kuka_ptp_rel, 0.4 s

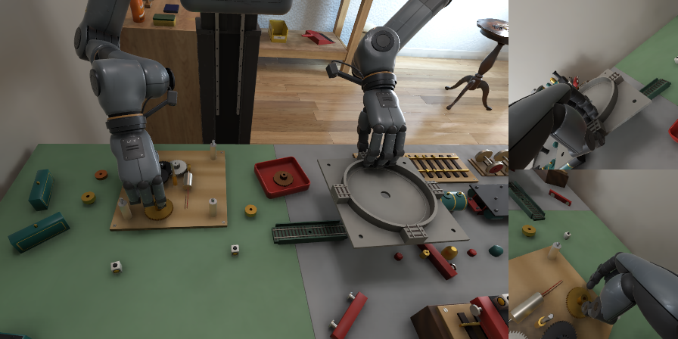R joints 1 31 -21 118 17 -69 21, 524 -210 54, 0 0 -100, 98 20 0, 12, tips 17 27 124, 25 66 125, 6 44 75, -13 40 67. L joints 44 88 -82 131 -2 -47 100, 519 227 124, 25 -1 -97, -97 7 -25, 20, tips 16 -25 123, 25 -62 124, 6 -61 124, -14 -66 122. Torso joints 687. Base. Camera 903 -113 510, -68 18 -71, 17 98 9

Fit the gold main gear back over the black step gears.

R: PTP_REL {A1 -0.57, A2 -0.53, A3 -1.04, A4 -2.70, A5 -1.36, A6 2.72, A7 -0.32}
R: GRIP(4.7)
R: SET_thumb({thumb_x -0.1, thumb_y 5.6, thumb_z -0.5})
R: SET_index({index_x 0.1, index_y -4.3, index_z -0.4})
L: GRIP(4.8)
L: SET_index({index_x 0.0, index_y -1.0, index_z 0.3})
L: SET_middle({middle_x 0.0, middle_y -1.2, middle_z 0.7})
